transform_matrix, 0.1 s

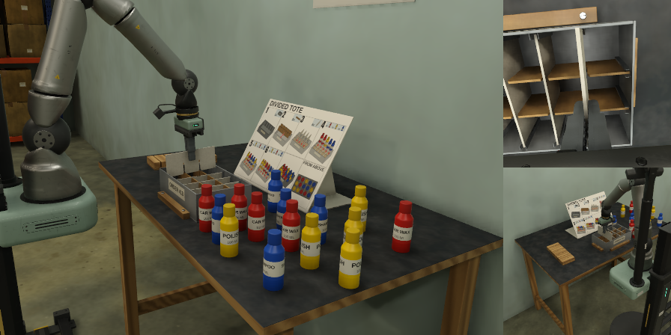R 432 -32 124, 6 0 -100, 0 100 0, 2. Base. Camera -96 -1261 482, 50 82 -28, 86 -52 1
matrix: -0.998 -0.004 0.060 0.432 -0.004 1.000 -0.001 -0.032 -0.060 -0.001 -0.998 0.124; gripper: 0.002
base: 0.000 0.000 0.000

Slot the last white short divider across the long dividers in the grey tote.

matrix: -1.000 -0.005 0.023 0.434 -0.004 1.000 0.001 -0.032 -0.023 0.001 -1.000 0.111; gripper: 0.000
